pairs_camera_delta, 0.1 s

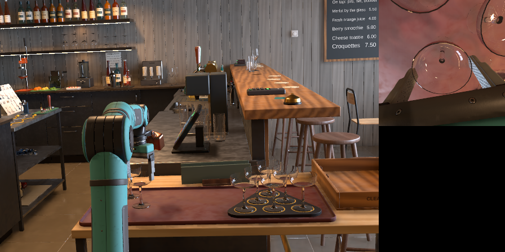R -183 184 1818, 4 99 17, -87 -4 48, 93. Camera 599, -4 -98 -17

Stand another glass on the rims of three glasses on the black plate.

position x=+4 y=-10 z=-2 rotation rx=+0.0 ry=+0.0 rz=-0.1 grip=-7
